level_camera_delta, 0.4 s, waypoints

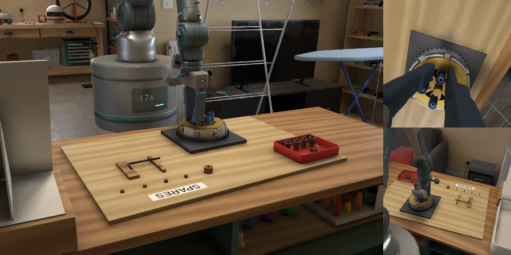R 5 345 1132, 1 100 0, -50 1 87, 26. Base. Camera 431, 0 32 95, 100 -1 0

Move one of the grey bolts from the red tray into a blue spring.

R504470500500500500503 B500500500
